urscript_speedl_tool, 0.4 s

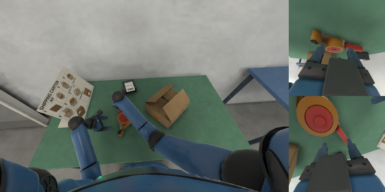R -180 709 436, -14 95 29, -99 -15 4, 65. L -258 717 307, 43 83 36, -53 -9 84, 74. Base. Camera 818, 0 79 61, 100 0 0

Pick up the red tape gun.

speedl(in_tool([-0.007, 0.025, 0.011, 0.15, 0.11, -0.69]), a=5) # right
rq_move(80) # right
speedl(in_tool([0.000, 0.000, 0.000, 0.00, 0.00, 0.00]), a=5) # left
rq_move(54) # left
set_base([0.000, 0.000, 0.000])
